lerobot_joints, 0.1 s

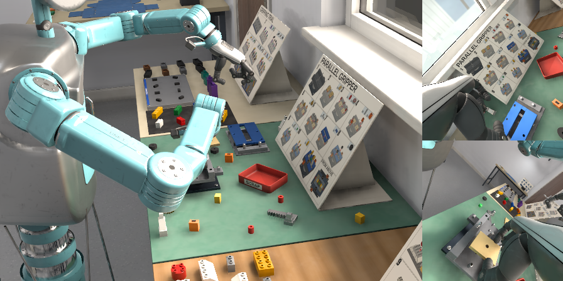R joints 67 29 -68 106 78 -66 -24, 435 -8 76, 0 3 -100, -1 100 3, 22, tips 16 21 107, 17 71 108, 7 45 62. L joints 91 56 -74 106 68 -67 32, 575 235 192, 0 0 -100, -94 33 0, 30, tips 16 -16 107, 16 -78 108, 6 -44 74. Torso joints 233. Base. Camera 296 -1359 773, 11 90 -42, 99 -15 -6
{"right_j1.pos": 67.3, "right_j2.pos": 29.2, "right_j3.pos": -67.7, "right_j4.pos": 105.7, "right_j5.pos": 78.1, "right_j6.pos": -65.6, "right_j7.pos": -24.3, "right_grip.pos": 23, "right_thumb_x.pos": 16.4, "right_thumb_y.pos": 21.2, "right_thumb_z.pos": 107.0, "right_index_x.pos": 16.7, "right_index_y.pos": 71.3, "right_index_z.pos": 107.8, "right_middle_x.pos": 6.7, "right_middle_y.pos": 44.7, "right_middle_z.pos": 62.3, "left_j1.pos": 91.4, "left_j2.pos": 55.6, "left_j3.pos": -74.3, "left_j4.pos": 106.0, "left_j5.pos": 67.8, "left_j6.pos": -67.1, "left_j7.pos": 32.2, "left_grip.pos": 31, "left_thumb_x.pos": 15.8, "left_thumb_y.pos": -16.0, "left_thumb_z.pos": 106.9, "left_index_x.pos": 16.1, "left_index_y.pos": -77.7, "left_index_z.pos": 107.6, "left_middle_x.pos": 5.9, "left_middle_y.pos": -43.7, "left_middle_z.pos": 74.0, "t1.pos": 233.4, "forward.pos": 0.0, "left.pos": 0.0, "turn_left.pos": 0.0}

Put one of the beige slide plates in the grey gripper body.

{"right_j1.pos": 67.2, "right_j2.pos": 29.1, "right_j3.pos": -67.8, "right_j4.pos": 105.5, "right_j5.pos": 78.0, "right_j6.pos": -65.5, "right_j7.pos": -24.5, "right_grip.pos": 6, "right_thumb_x.pos": 16.3, "right_thumb_y.pos": 26.4, "right_thumb_z.pos": 105.4, "right_index_x.pos": 17.0, "right_index_y.pos": 65.8, "right_index_z.pos": 106.1, "right_middle_x.pos": 6.7, "right_middle_y.pos": 44.7, "right_middle_z.pos": 62.2, "left_j1.pos": 91.4, "left_j2.pos": 55.6, "left_j3.pos": -74.3, "left_j4.pos": 106.0, "left_j5.pos": 67.8, "left_j6.pos": -67.0, "left_j7.pos": 32.2, "left_grip.pos": 31, "left_thumb_x.pos": 16.2, "left_thumb_y.pos": -15.6, "left_thumb_z.pos": 107.3, "left_index_x.pos": 15.7, "left_index_y.pos": -78.3, "left_index_z.pos": 107.3, "left_middle_x.pos": 5.9, "left_middle_y.pos": -42.9, "left_middle_z.pos": 74.1, "t1.pos": 233.4, "forward.pos": 0.0, "left.pos": 0.0, "turn_left.pos": 0.0}
